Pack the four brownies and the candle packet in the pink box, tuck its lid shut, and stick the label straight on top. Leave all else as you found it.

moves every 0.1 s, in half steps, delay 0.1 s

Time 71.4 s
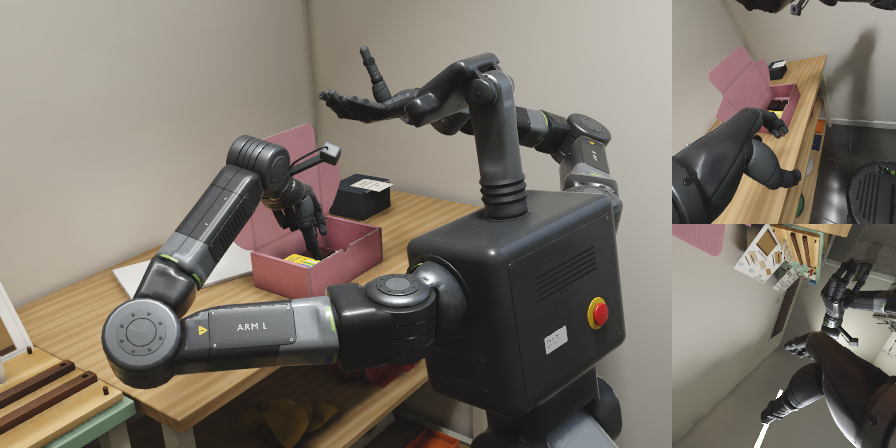C521 R499562598437423507438545436096t515488623i521606624m504606625r487607622l472604602e615613630 L482622546525596508497509400061t515492624i523415625m506415625r490460566l478461560e430617463

R486506580376498484500
R488520570380500484500
R490536558386502484500e492480498
R492548546388506484500e490478498
R498556534394508486500e490482498
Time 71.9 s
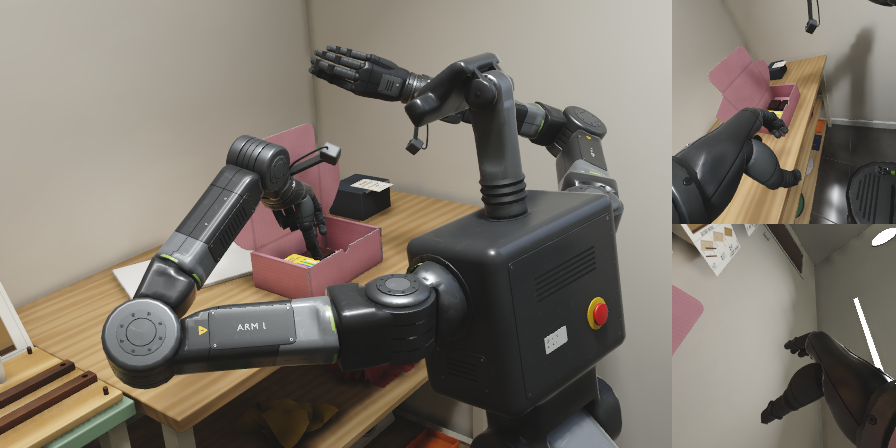C521 R494567621429482568439467428096t515488623i521606624m504606625r487607622l472604602e612609630 L482622547525596508497509400061t515492624i523415625m506415625r490460566l478461560e430617463

R502560522402510486500e492482498
R506562514408514486500e494484500
R512558502416516486500e492486500
R516556494424516486500e494486498 Le500498496
R518552490432516484500e496484496
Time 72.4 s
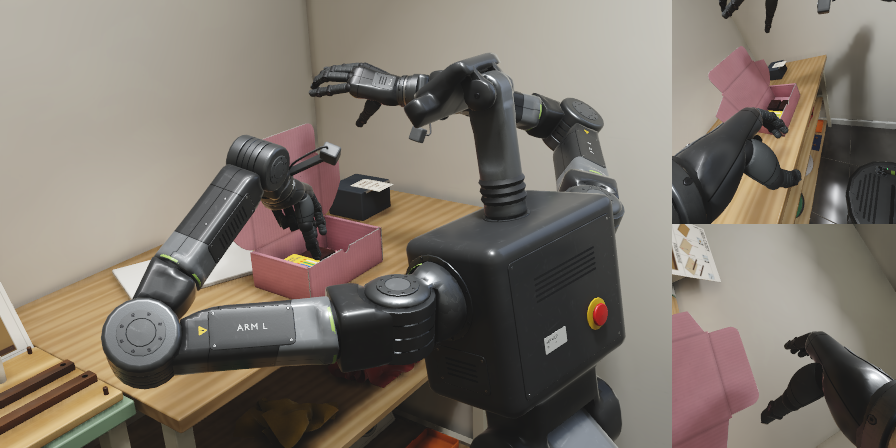C521 R495587627439552560427433484096t515488623i521606624m504606625r487607622l472604602e610605630 L482622547525596508497509400061t515492624i523415625m506415625r490460566l478461560e430617463

R518546488440516484500e494488498
R518538484448516486500e494488498
R518534482456516488500e498488498
R518528484464514488500 Le500502504
R516522486472512488500
